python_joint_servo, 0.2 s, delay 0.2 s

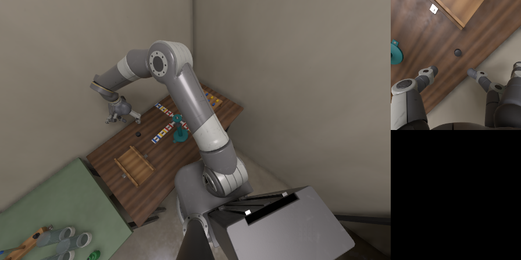R joints -9 47 37 85 -49 66 -28, 585 352 190, 2 2 -100, 44 90 3, 69, tips 0 -55 176, 30 124 157, 0 37 178, -30 125 157. Torso joints 756. Base. Camera 3 133 868, 47 -18 -86, -36 -93 0
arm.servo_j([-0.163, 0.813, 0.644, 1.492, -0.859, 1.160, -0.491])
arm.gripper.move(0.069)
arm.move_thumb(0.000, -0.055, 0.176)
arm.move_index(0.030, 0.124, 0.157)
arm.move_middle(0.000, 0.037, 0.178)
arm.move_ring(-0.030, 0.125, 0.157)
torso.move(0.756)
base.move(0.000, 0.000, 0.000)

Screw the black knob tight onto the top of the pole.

arm.servo_j([-0.208, 1.000, 0.631, 1.413, -0.956, 1.104, -0.735])
arm.gripper.move(0.050)
arm.move_thumb(0.000, -0.038, 0.176)
arm.move_index(0.030, 0.124, 0.158)
arm.move_middle(0.000, 0.035, 0.178)
